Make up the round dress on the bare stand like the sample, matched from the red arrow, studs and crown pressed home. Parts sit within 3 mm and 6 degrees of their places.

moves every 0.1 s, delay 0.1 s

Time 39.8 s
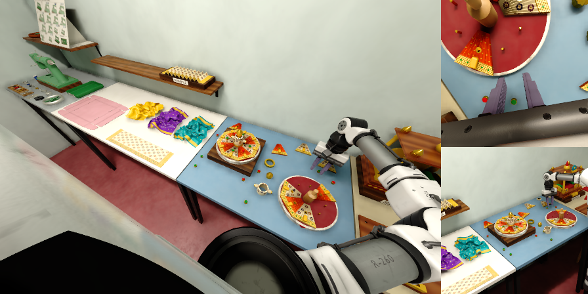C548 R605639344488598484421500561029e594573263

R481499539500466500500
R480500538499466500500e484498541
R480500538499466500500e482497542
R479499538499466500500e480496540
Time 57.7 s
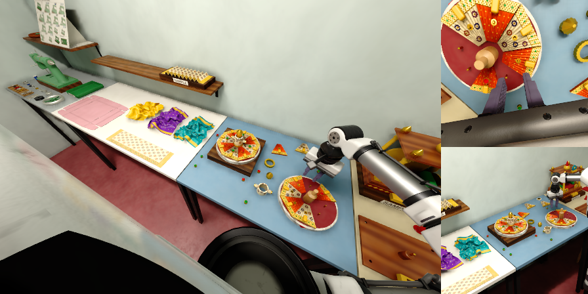C548 R588631332500600500431500572029e595566240

R448493528500479500500e499498537
R448494527500479501500e497499540
R447496526500480501500e495499541
R447497526500480500500e493499542
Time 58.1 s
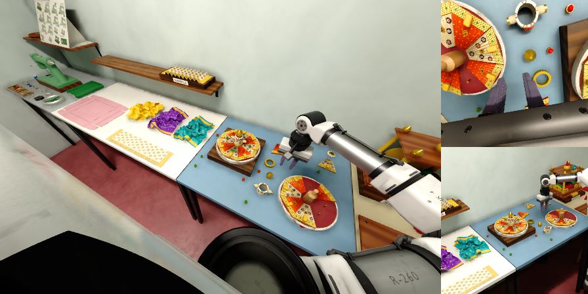C548 R563628345500600500411500545029e594565260

R446498526500479500500e490501545
R446499525500479501500e487500545
R446499524501479501500e484501545
R446500522501480500500e482502544
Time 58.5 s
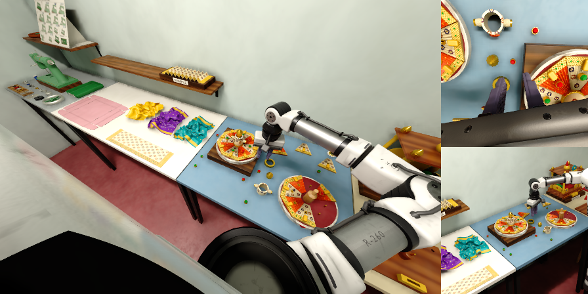C548 R542628354500600499402500519029e590564275

R445502522500480500500e478504546
R445503521500479500500e474503546
R445504521500479501500e472502543
R444505519501480501500
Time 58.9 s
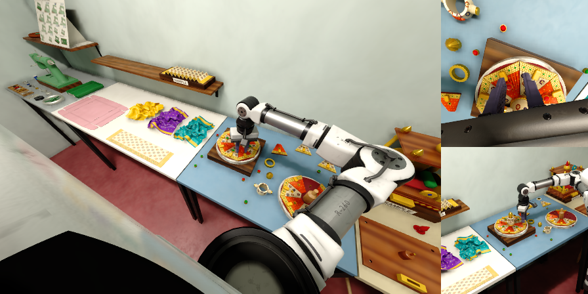C548 R519628363500600499401500488029e581566295

R444506519501480500500
R444508518500480500500e463506539
R444511517500480500500e461506536
R445514516501480500500e458509534
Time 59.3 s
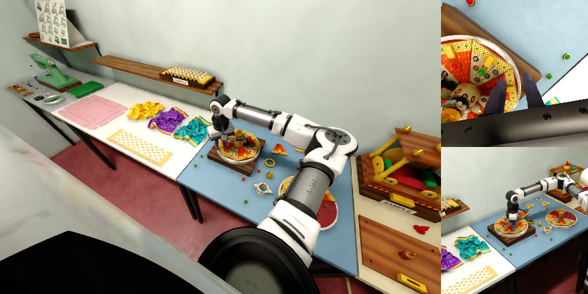C548 R491632372500600499410500456029e562568316

R447518515501480501500e458512530
R456527512500484501500e464515523
R468533509500489500500
R483529505501494500500
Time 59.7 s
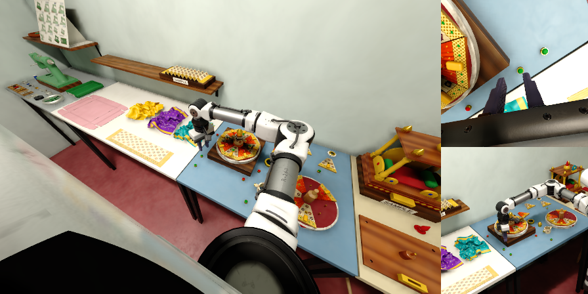C548 R474640377500600499422500437029e549572325

R495521501
R500510500
R501503500
hold
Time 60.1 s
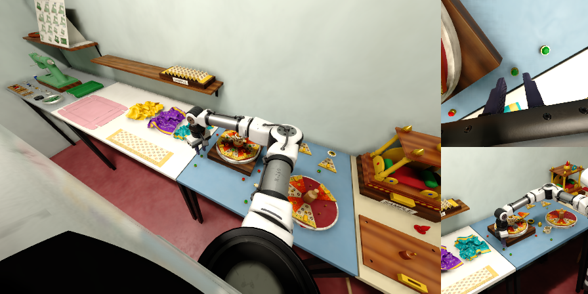C548 R471648378500600500424500435029e545577327

hold
R500506499
R499512499
R499518499
R500519500e497507501
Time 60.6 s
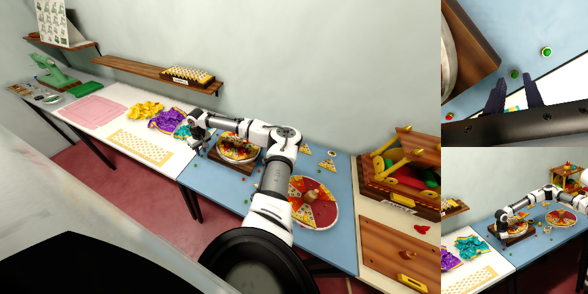C548 R471651377500600500424500435029e545579327

R500515500
R500509500
R500505500
hold
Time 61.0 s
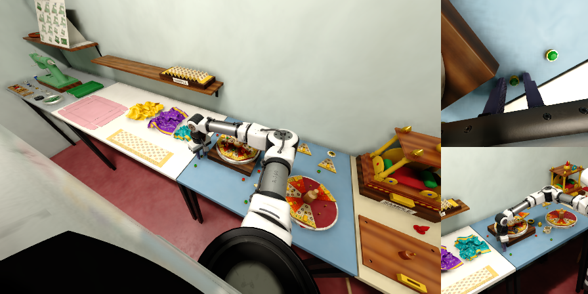C548 R471658377500600500424500435029e544582327

hold
hold
R500500500500500500471
hold
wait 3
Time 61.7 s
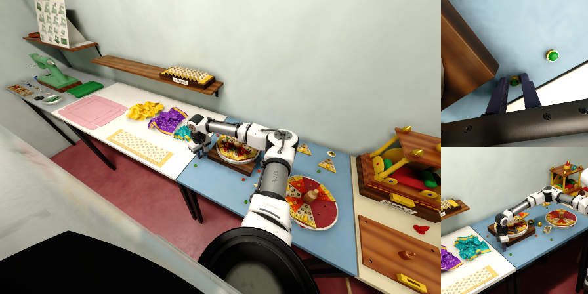C548 R471658377500600500424500435016e544582327

hold
R500496500
R500489500
R500476500
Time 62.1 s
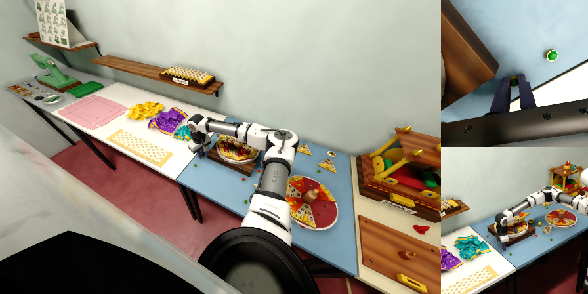C548 R471656377500600500424500435015e544581327

R500461499e504481499
R511456494e514475494
R529460485500499500500e529477484
R544471477e543482473
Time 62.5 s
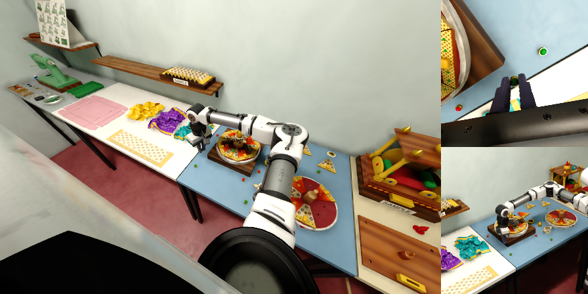C548 R474642376500600501424501435015e547575326

R553481473499498500500e546488467
R556489471499498500500e546493462
R557495470499498500500e545495457
R557498470499498500500e543498453
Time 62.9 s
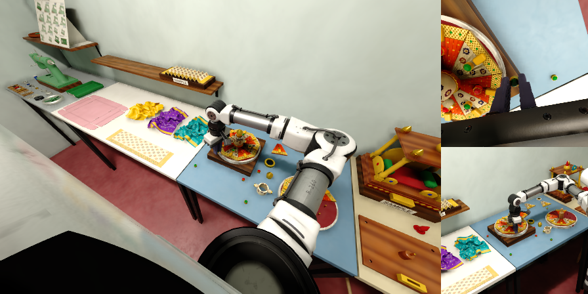C548 R500633363500600501426500432015e571569307

R557500471499498500500e539499450
R557501471499498500500e536499446
R557503470499498500500e530500446
R557503471500498500500e525499445
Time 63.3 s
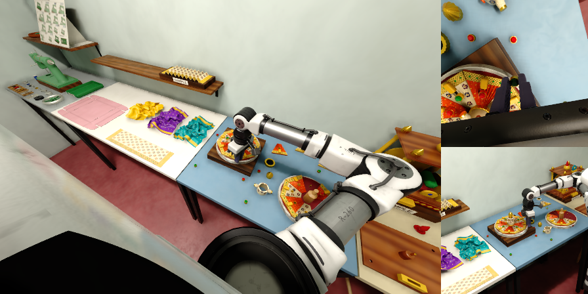C548 R521633352500600500428500430015e583568291

R556505471500498500500e522500442
R556506471500498500500e516502444
R557507472e512502445
R556509472500498499500e508502447
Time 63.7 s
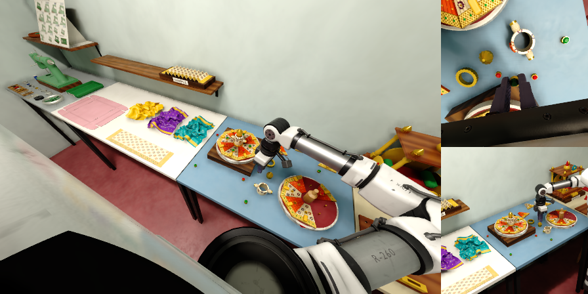C548 R545635339499600500430500428015e593568266

R556511471500498499500e505504447
R553513473500498500500e501506454
R548514476e499506462
R537514481500499500500e498506473
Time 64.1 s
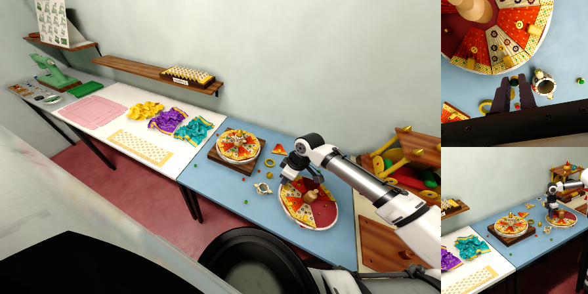C548 R571641326499600500432500426015e596571240

R523513488500499499500
R511511494
hold
hold
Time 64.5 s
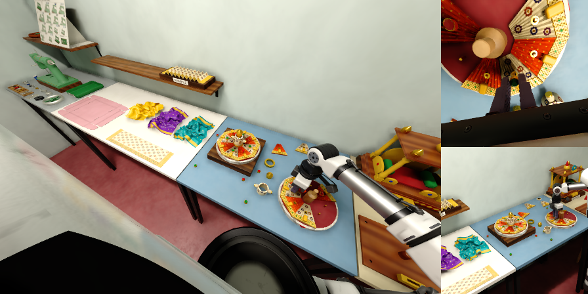C548 R578645323500600500433500426015e595573235

hold
R501504500
R501509500
R501511500
R500511500
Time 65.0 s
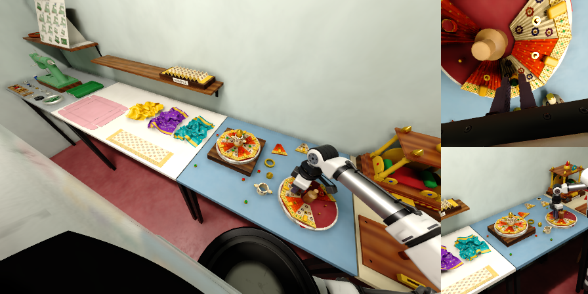C548 R578648323500600500433500426015e595575235

R500511500
R500512500
R500512500
R500514500
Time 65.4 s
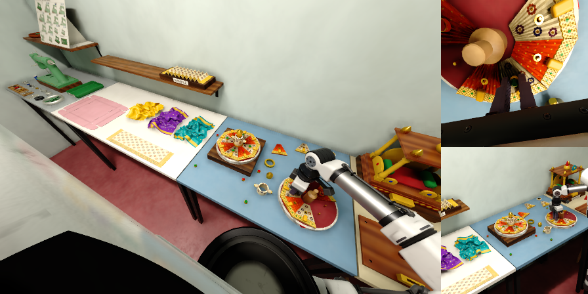C548 R578650323500600500433500426015e596576236

R501509500
R501502500
R501500500
hold
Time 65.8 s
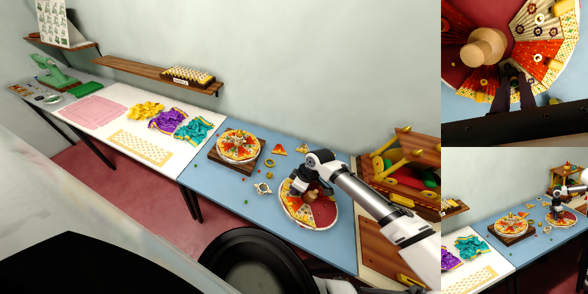C548 R578651323500600500433500426015e595577236

R501499500
hold
R501499500500500500514
hold
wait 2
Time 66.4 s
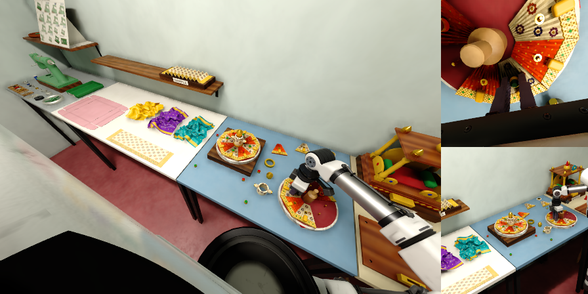C548 R578651323500600500433500426025e595577235

hold
hold
R499499500
R499493500
R498485501500498500500e501490500
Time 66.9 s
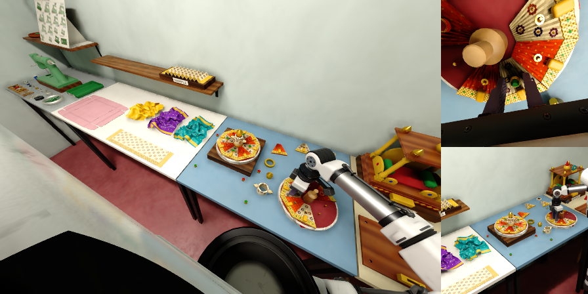C548 R578650323500600500433500426029e595577235

R492477503500492500500
R483474506500483500500
R472481510500472500500e501488517
R464491512500464500500e501492524
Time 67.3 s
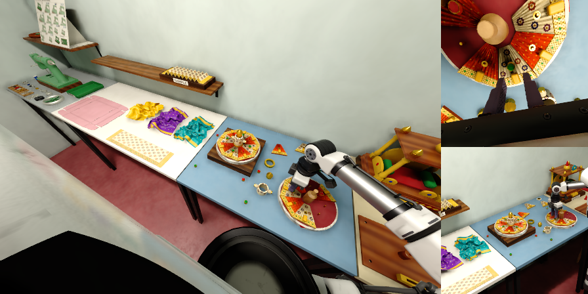C548 R571640326500600500453500412029e596571239

R461497514500461500500e501497528
R461499514500461501500e500500530
R461501513500461501500
R461502513500461500500
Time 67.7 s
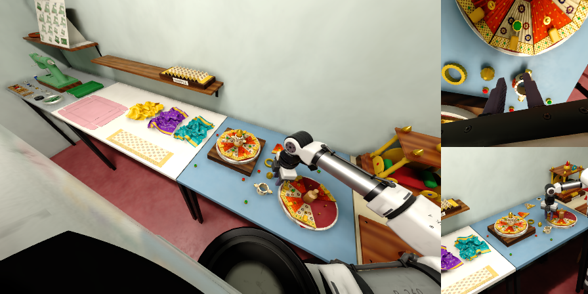C548 R556639331500600500502500400029e596569248

R461502514500461500500
R461503514500461501500e495502535
R461504513501460501500e493500535
R462506513501461500500
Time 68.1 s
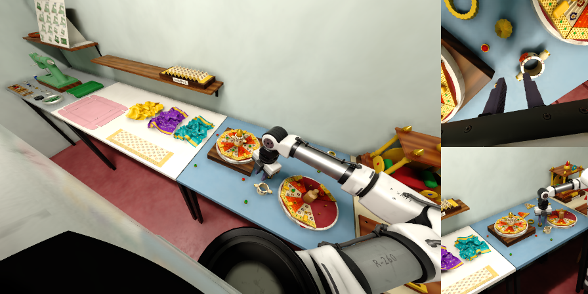C548 R537641337500600500563500422029e593571267

R465509512500465500500
R471513510500471501500
R483516506500483501500
R494516502501494500500
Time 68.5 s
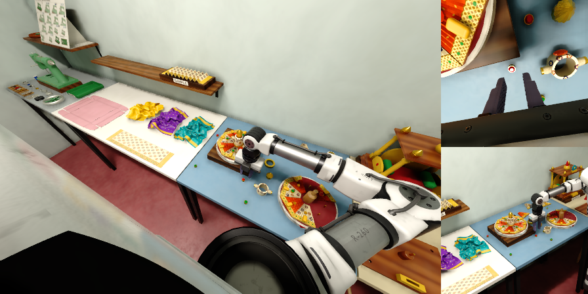C548 R525647341500600499589500454029e589575279

R500511500
hold
hold
hold
R501505501
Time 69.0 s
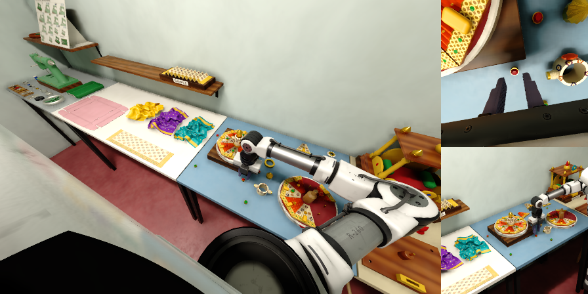C548 R525649341500600500589500455029e589577279

R502512501e498503503
R501517501
R501518501
R500515500
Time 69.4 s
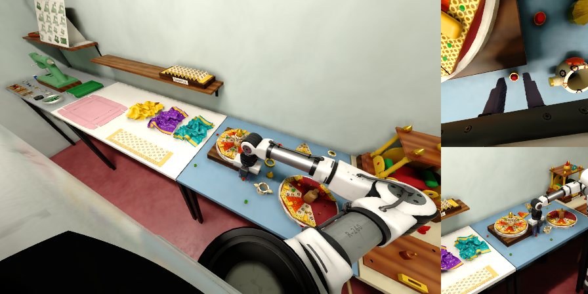C548 R526653342500600500589500455029e589577279

R500510500
hold
R500501500
hold
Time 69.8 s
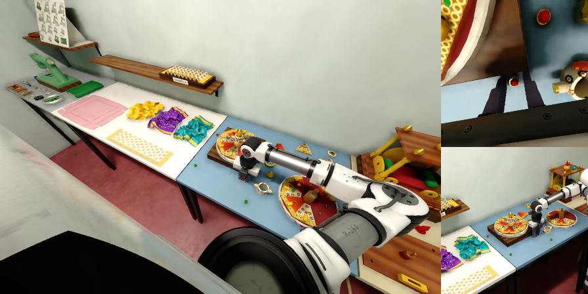C548 R526657342500600500589500455029e589580280

hold
R500500500499500500471
hold
hold
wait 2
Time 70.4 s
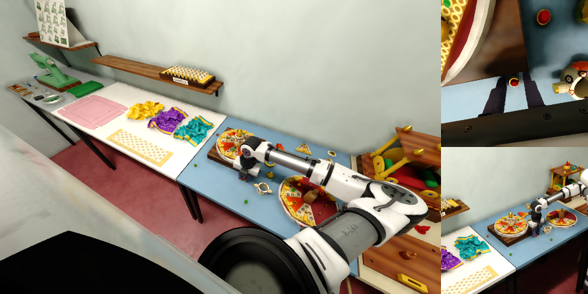C548 R526657342500600499589500455020e589580280

hold
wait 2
R500496500
R500489500
R501476500
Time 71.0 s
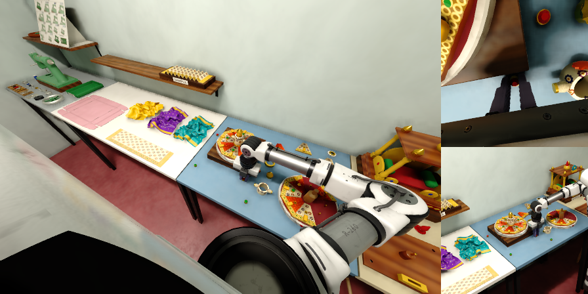C548 R526656342500600499589500455015e589579280

R501461500e503478496
R512460493500506500500
R529472482500516500500
R542486473500522500500e514490448
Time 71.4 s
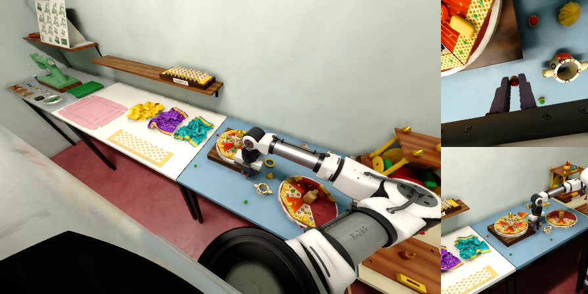C548 R528644341500600500588500452015e590573277

R546494471500524500500e512493443
R547498471499525500500e508496444
R547500471499525500500e504497445
R547503471499525500500e501498446
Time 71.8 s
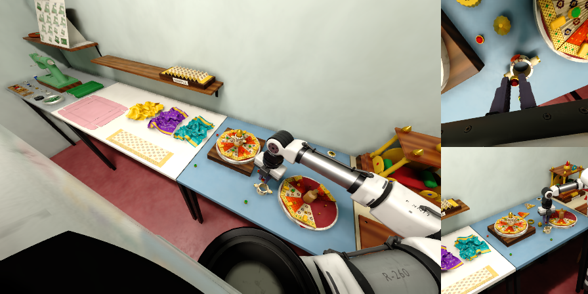C548 R547639329500600500566500425015e595570254

R547504471500524500500e497499448
R545506473500523499500
R541509475499522499500
R532510481499517500500
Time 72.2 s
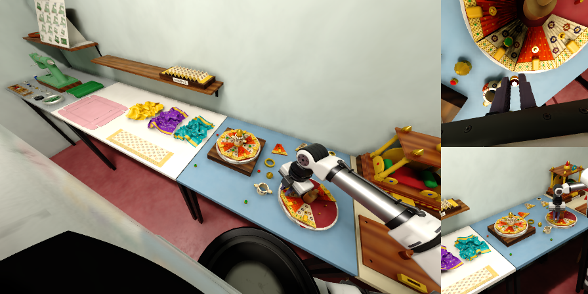C548 R567641317500600500536500407015e595569232

R520510488500510500500
R510508494500505499500
hold
R501501499
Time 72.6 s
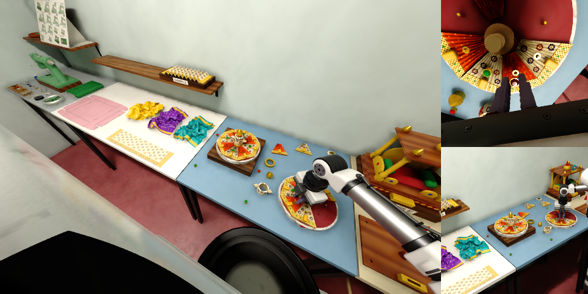C548 R576645311500600500518500402015e593571223

hold
R500500500
R500502500
R500505500
R500509500
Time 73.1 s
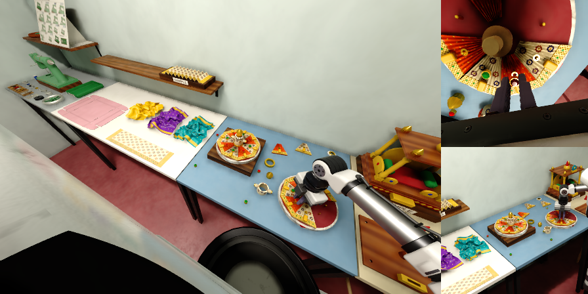C548 R577645311500600499518499402015e593572223

R500511501
R500511501e501503500
R500511500e501502500
R500510500
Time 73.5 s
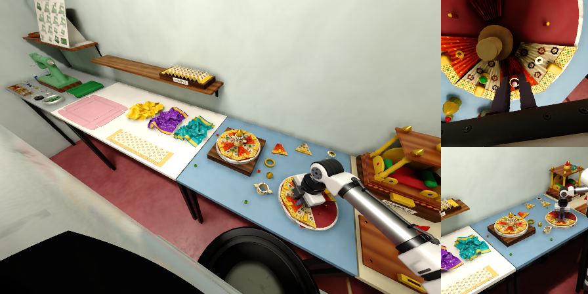C548 R577650311500600500518500402015e593574224

R500514500500500501500
R500511500
R501503500
R501499500
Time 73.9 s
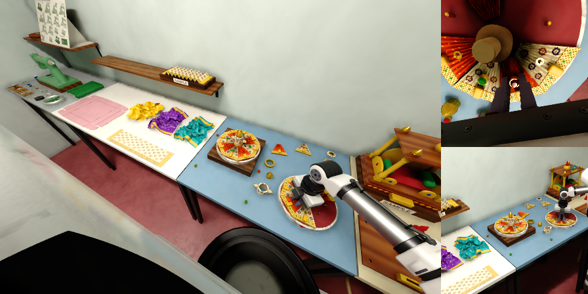C548 R577651311500600500518500402015e593575224

hold
hold
R500498500500500500514
hold
hold
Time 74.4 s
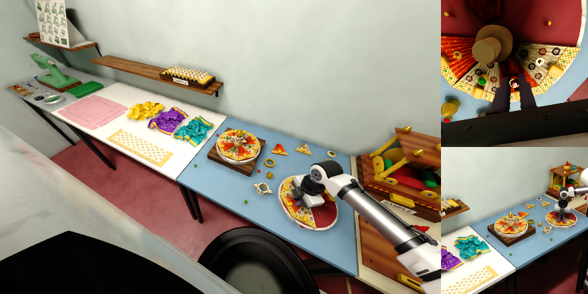C548 R577651311499600500518500402015e593574223

R500499500
R500499500
R500494500
R500487502
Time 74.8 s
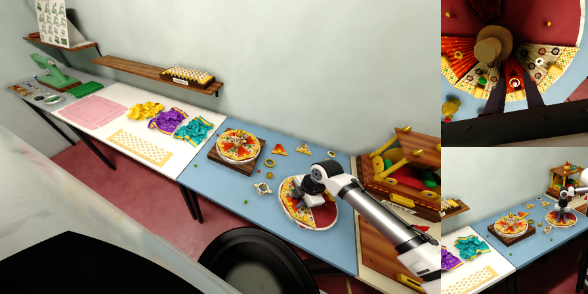C548 R577650311499600500518500402029e593574223

R499476511500501500500
R498469522500503500500
R496470538500506500500e506484539
R493474551500508501500e506487553
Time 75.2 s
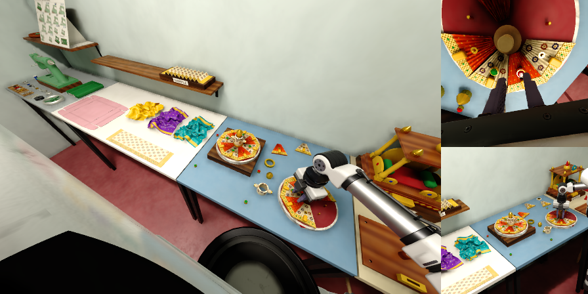C548 R576641315499600500516500401029e594570227

R490477558500508501500e504492558
R488479558500508501500e500494558
R485481557500509501500e495491560
R482482557500510501500
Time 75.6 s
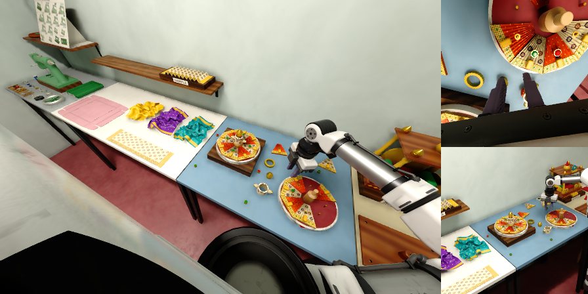C548 R571629341497600500503500400029e595565257

R479483556500510501500
R476484555501509501500
R472485554501509500500e480493553
R469487553501510500500e476491552
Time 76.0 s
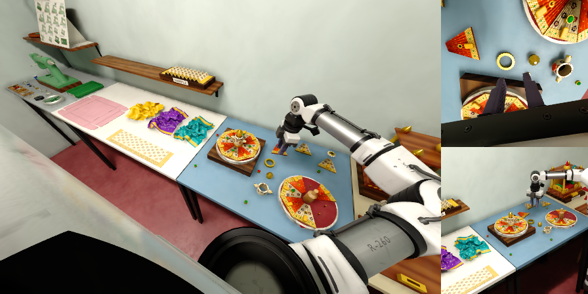C548 R563623362495600500490499400029e590564275

R465488551501510501500e473496551
R462490549501510501500e470497548
R459493547501510501500e467498546
R457495544501510501500e465500543
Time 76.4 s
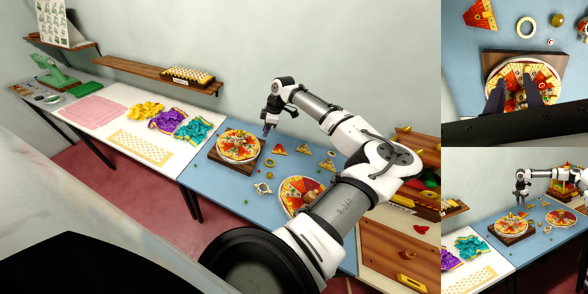C548 R548618384494600501476499403029e578561297

R454498541501510501500e463501539
R452502539502510501500e461503537
R450506537502510501500e459505534
R449511533501509501500e457508532
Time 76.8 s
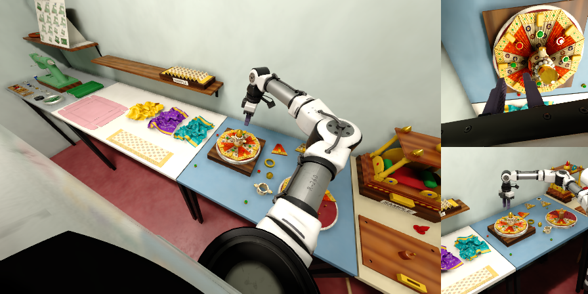C548 R528617402493600502462499408029e562561315

R448517529501509501500e457510528
R449524526502508501500
R454535522501507501500
R461543518501506501500
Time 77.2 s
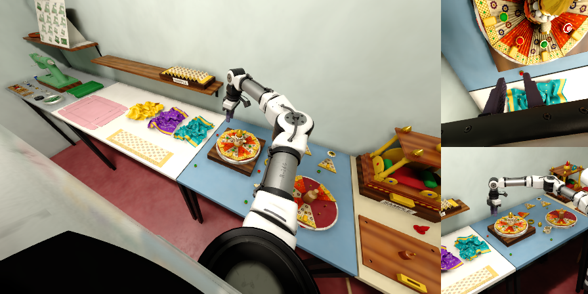C548 R504625416491600504449499414029e539569329

R472548512501505500500
R482546507501503500500e482522505
R491535503e490515502
R497522501
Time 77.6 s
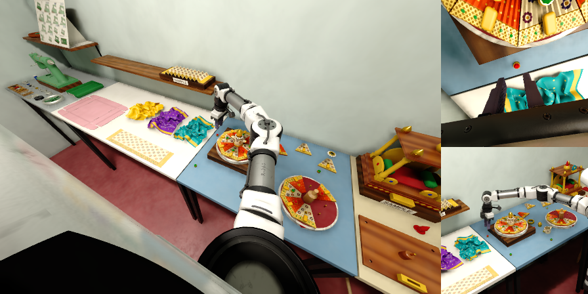C548 R493643420491600505444499417029e530577332

R500511500
R500504500
hold
hold
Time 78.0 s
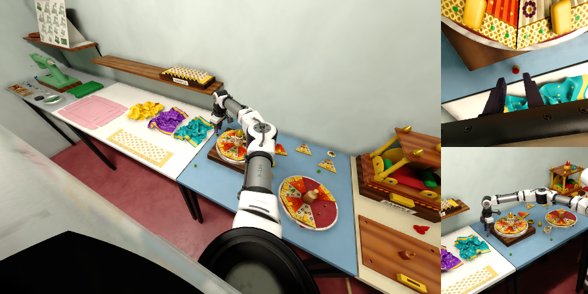C548 R492649420491599505444500417029e529580333

hold
R499505499
R498512497
R498518497
R499520499
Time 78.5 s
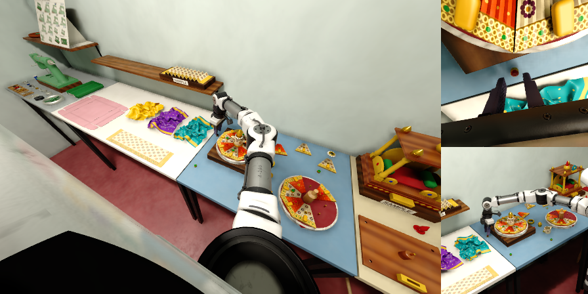C548 R492652419491599506444500417029e529581333

R500516500
R500510500
hold
hold
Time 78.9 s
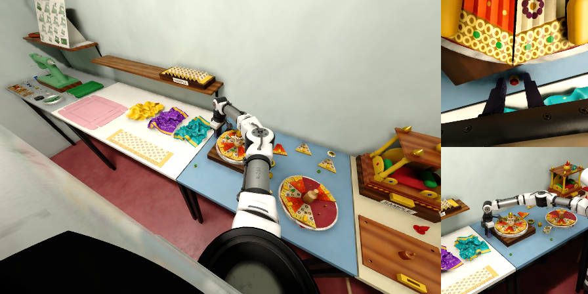C548 R492658419491599505444500417029e528585332

hold
R500500500500500500471
hold
hold
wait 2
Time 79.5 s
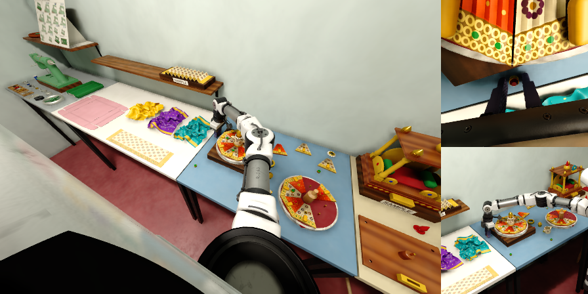C548 R492658419491599506444500417018e528585332

hold
R500496500
R500489500
R502477499
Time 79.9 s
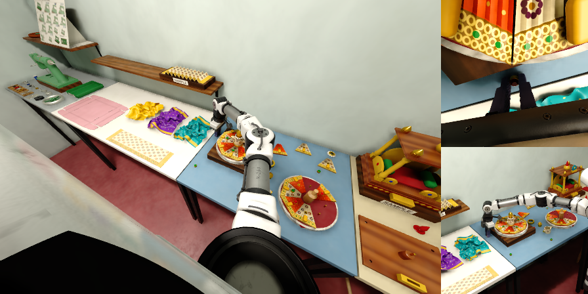C548 R492657419491599506444500417015e528585332

R505463498500501500500e512479498
R513453495500503500500e520471495
R523449491500504500500e528469490
R533451487500506501500
